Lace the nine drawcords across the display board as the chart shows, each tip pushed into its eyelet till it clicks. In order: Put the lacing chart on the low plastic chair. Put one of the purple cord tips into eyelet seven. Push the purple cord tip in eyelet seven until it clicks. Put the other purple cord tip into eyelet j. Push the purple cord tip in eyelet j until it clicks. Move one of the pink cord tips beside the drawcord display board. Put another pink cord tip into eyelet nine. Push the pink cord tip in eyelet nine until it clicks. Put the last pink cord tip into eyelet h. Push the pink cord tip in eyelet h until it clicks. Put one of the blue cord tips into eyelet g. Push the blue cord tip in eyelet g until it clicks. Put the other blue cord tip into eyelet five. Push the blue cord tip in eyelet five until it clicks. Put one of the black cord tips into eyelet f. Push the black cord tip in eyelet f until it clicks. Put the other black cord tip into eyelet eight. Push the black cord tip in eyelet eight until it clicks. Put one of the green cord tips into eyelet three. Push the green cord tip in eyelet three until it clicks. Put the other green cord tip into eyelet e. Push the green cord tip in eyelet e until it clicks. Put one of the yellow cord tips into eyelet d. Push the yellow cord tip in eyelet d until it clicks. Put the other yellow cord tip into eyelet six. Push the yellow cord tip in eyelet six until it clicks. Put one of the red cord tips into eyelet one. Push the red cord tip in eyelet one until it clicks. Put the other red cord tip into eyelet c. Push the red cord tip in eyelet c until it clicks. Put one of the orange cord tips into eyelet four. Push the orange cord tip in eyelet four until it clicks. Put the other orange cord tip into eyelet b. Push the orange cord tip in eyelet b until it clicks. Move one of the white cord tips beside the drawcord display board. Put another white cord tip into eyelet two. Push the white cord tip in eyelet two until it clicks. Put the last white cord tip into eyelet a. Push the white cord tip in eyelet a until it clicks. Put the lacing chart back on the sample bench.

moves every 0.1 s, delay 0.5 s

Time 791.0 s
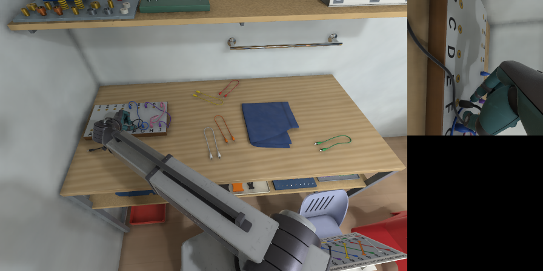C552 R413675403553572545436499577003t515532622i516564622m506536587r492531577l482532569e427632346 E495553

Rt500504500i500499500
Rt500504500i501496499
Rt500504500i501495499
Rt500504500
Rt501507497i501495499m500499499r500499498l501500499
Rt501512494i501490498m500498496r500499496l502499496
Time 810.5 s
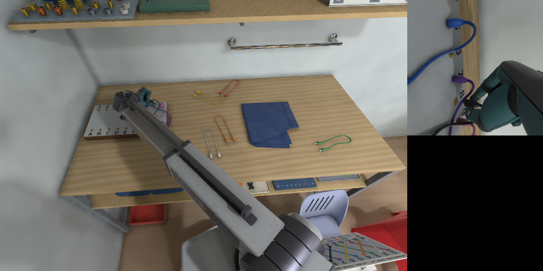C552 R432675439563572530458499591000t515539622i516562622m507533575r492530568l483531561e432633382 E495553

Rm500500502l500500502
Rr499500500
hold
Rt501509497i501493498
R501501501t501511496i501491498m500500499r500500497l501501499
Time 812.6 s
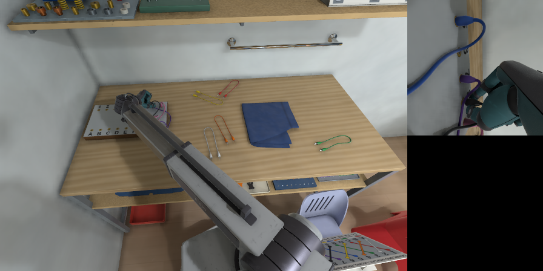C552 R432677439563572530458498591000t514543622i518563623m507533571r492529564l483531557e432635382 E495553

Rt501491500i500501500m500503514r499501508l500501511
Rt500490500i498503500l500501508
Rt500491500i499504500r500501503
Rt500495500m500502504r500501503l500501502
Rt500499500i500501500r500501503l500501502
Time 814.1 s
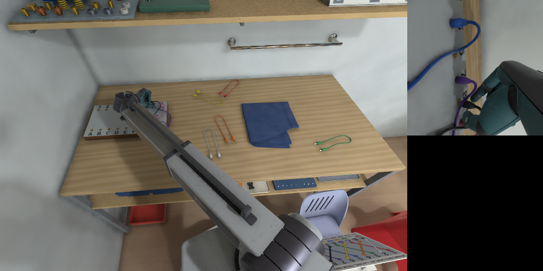C552 R431675439563572529458500591004t515531622i515564622m507536586r491531578l482533570e431633382 E495553

Rt500504500i501496499
Rt500504500i500503500
Ri499505501
Rt500504500i499505501
Rt500504500i499504501
Rt500504500i500499500
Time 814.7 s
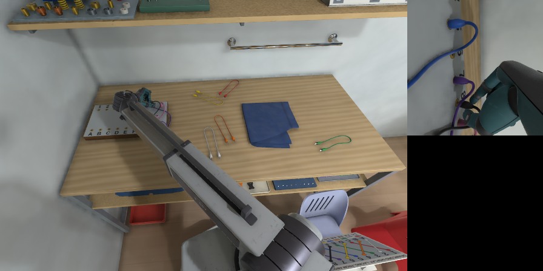C552 R431675440563572530458500591000t515534622i516559621m507536586r491531578l482533570e431632382 E495553

Rt500504500i500499500
Rt500504500i501496500
Rt500505500i501495499
hold
Rt500502499i500499500
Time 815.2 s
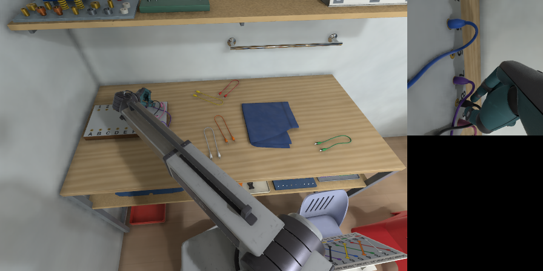C552 R431675440563572530458500591000t515539622i515565623m507536587r491531578l482533570e431632382 E495553

Rt501512494i501492498m500499498r500499498l501499499
Rt502520490i502483495m500498496r500499496l501499497
Rt503525487i504477492m500498496l502499496
R501500500i504477492m500498496r500499496l502499496
R502500499t503524487i504477491m500498496r500499496l502500496
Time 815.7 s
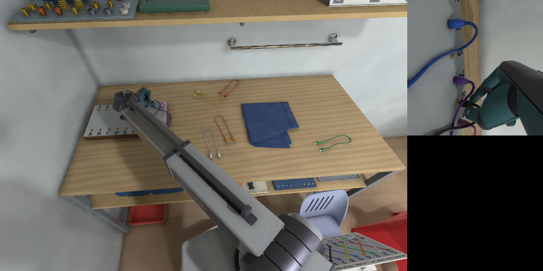C552 R431675440563572530458500591000t515539623i516561622m506537587r491531578l482533570e431632382 E495553

Rt503525488i504477491m500498496r500499496l501499496
R501501500t502523489i503479492m500498496r500499496l501499496
R501502501t502525488i503476491m500498496r500499496l500499496
R501503500t503526486i502474489m500498496r500499496
R501506499m501498496r500499496l500500498
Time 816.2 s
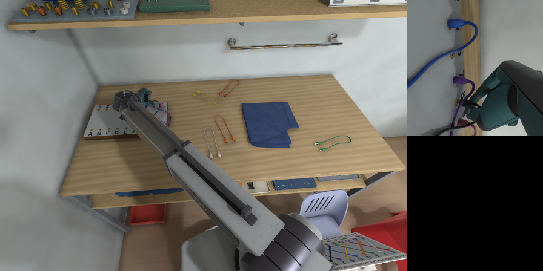C552 R431675439563572530458499591000t516542622i517559622m506536584r492530573l484531564e431632382 E495553

R501506500t505527486i502474489m501499496r500499496l500501498
R502505500m501499496r500500496
R502506500
R502507500
R502508500m500499496r500500497l501500500
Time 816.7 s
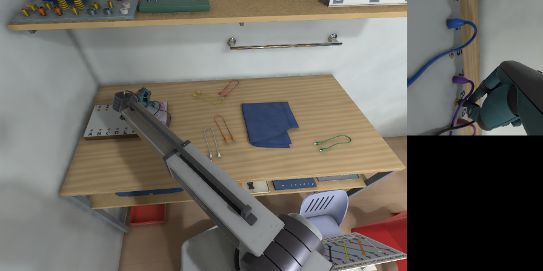C552 R431675439563572530458499591000t512543621i516557621m506536582r492528569l483530559e431633382 E495553

R502509500
R502510500
Ri504474489m501499496r500501498
R503511500
hold
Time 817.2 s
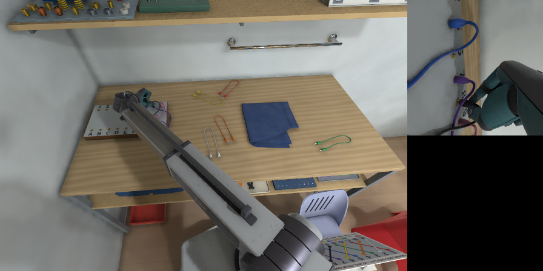C553 R431679436562572531457499590000t512543621i517558622m506537581r492528566l483531557e431638379 E495553

hold
hold
hold
R503508500
R503507500m500498497
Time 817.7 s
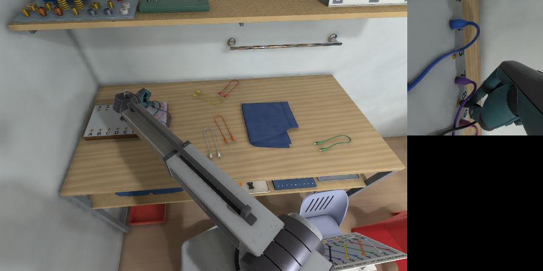C553 R430680436562572531457498590000t510544621i516558622m507537578r492529565l484531556e430638379 E495553

hold
R502507499
R502507498
R503507498
R504507499
R505507500
R505507501
R504508501
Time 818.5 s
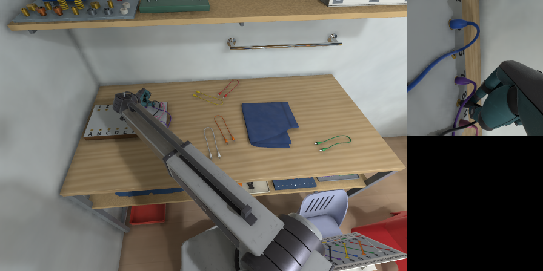C553 R430680436562572531457498590000t510544621i516558622m507537576r492529564l483531556e430638379 E495553

R502508500
R501509499
R501509499
R501510499
hold
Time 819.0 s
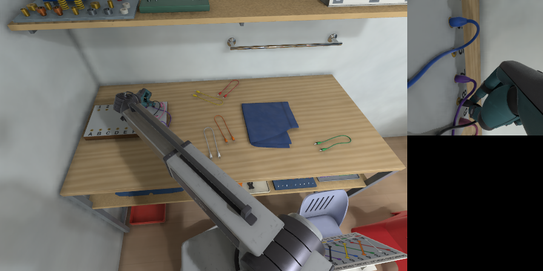C553 R431680436562572531457498590000t511545621i516558621m507537576r492529564l483531556e431638379 E495553

hold
hold
R502502499i505474489
R502496499t507515492i503481493m500499500r499500502l500500502
R501496499t505499499i501495499m500499506r499501507l500500506
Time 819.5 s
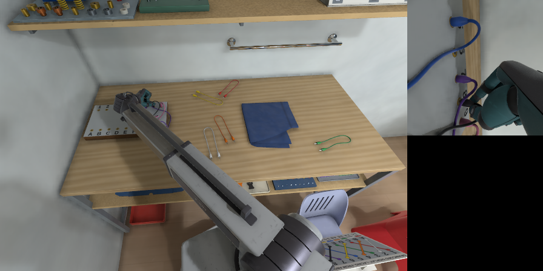C553 R431680436562572531457498590000t510545620i516558622m507537576r492529564l483531556e431639379 E495553

R500497499t503486502i499506501m500500510r499500509l499501512
Rt503484502i499509501r499502510l499501508
Rt502485502i499509502
Rt500494501i499505501m500500503r500501503l500501502
Rt500499500i500501500r500501502l500501505
Ri500499500
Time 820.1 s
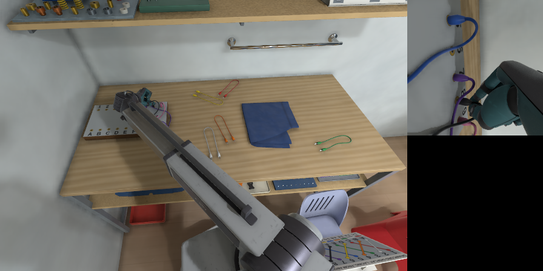C552 R432675439563572530458499591000t513545620i517557621m507536578r492529569l483531560e432632382 E495553

R501500500
Ri500499500
R501500500
hold
hold
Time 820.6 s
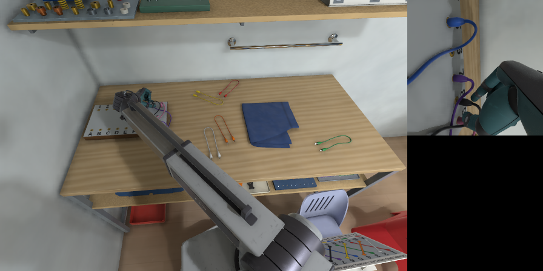C552 R432674439563572530458500591005t515531622i515565623m507536587r491531578l482532570e432632382 E495553

R500502502
R499503503t500502500i500498500
Rt500505500i501495499
hold
Rt500505500
Rt500504500i500503501
Rt500504500i499504501
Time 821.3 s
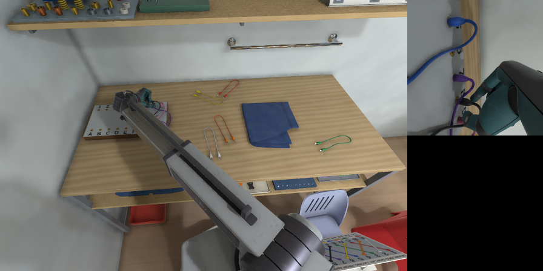C552 R432675439563572530458500591004t515531622i515564622m507536587r491532579l482532570e431633382 E495553

Rt499504500
Rt500504500i500498500
Rt500505500i501496499
Ri501495499
Rt500501499i499500500
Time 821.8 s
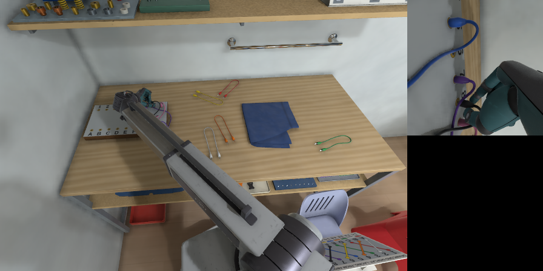C552 R431675439563572530458500591000t515537622i516561622m507536587r491532579l482532570e431633382 E495553

Rt501510496i501493499m500499498r500499497l501500499
Rt502515493i502487497m500498496r500499496l501499496
Rt502516493i503485496m500498496l502499496
Rt501518492i502485495m500498496r500499496l502499496
R501500500i502485495m500498496r500499496l501499496
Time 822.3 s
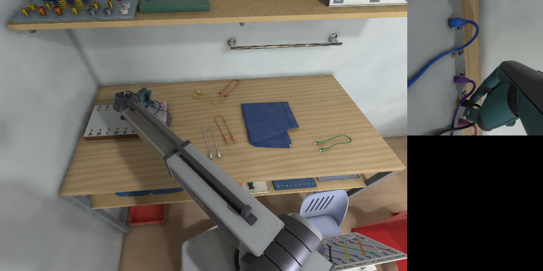C552 R431675439563572530458500591000t515539623i516561622m506537587r491532579l482532570e431633382 E495553

R501500499t501515494i501487496m500498496r500499496l501499496
R501500499t502513495i502489497m500498496r500499496l501499496
R501501500m500498496r500499496l501500496
R501502500t501513495m500498496r500499496
Rt501516494i502485496m500498496r500499496l500500498
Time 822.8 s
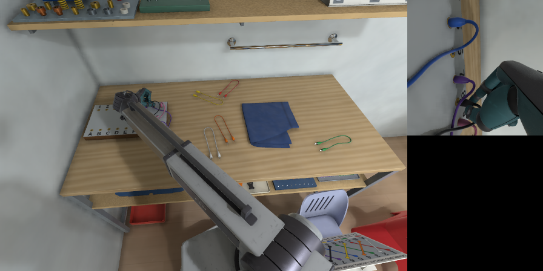C552 R431675439563572530458499591000t515541622i516559622m506536585r491530575l483531565e431633382 E495553

R501503500t502518492i503483494m501499496r500499496l500500498
R501504500t503521490i504480493m501499496r500500496
R501504500t504523489i504478492m501499496r500500496l500501499
R501505500t504524488i503474490m500499496
R501507499t504525487i501473489m500499496r500500497
